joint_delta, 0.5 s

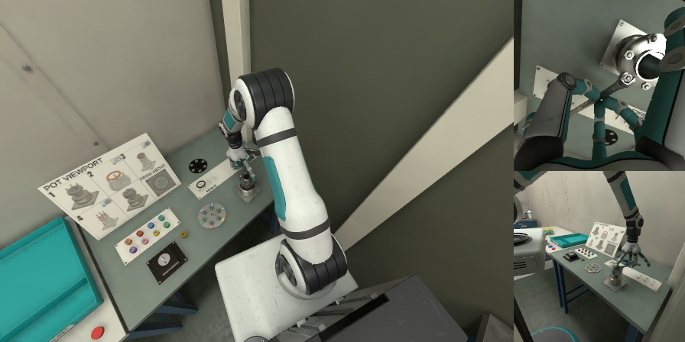R joints -1 41 100 -11 41 -72, 599 -24 115, -3 -13 -99, 15 98 -13, 8, tips 0 -12 132, 110 -36 130, 7 10 132, -7 10 132, -110 -36 130. Torso joints 807. Camera 11 158 885, 55 -24 -80, -40 -92 0

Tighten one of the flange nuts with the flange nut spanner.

R507501497506506540492t500503498i502499498m499498498r500498499l498500498
